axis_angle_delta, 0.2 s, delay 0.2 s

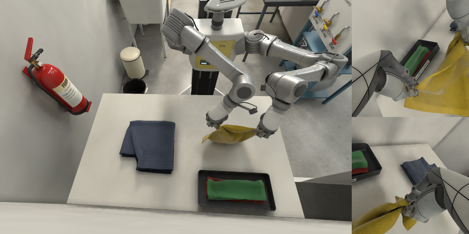R 628 -18 203, -5 9 -99, 46 -88 -10, 0, tips 16 38 135, 26 52 135, 6 55 136, -11 52 132. L 659 164 216, -1 0 -100, -90 43 1, 0, tips 17 -43 136, 26 -54 136, 7 -54 137, -11 -51 131. Base. Camera 984 -165 919, -48 -6 -87, -5 100 -4

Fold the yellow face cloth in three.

right position: 2.6 1.6 -3.2; rotation: 0.07 -0.13 0.99 0.3; thumb: 0.4 3.4 -1.5; index: -0.6 -1.8 -0.9; middle: 0.0 -1.2 -0.6; ring: 0.0 0.0 0.0
left position: 3.5 1.4 -3.1; rotation: 0.92 0.40 0.04 0.5; thumb: 0.2 -1.8 -0.6; index: -0.3 0.9 -0.3; middle: -0.1 0.6 -0.3; ring: 0.0 0.0 0.0
base: 0.0 0.0 0.0
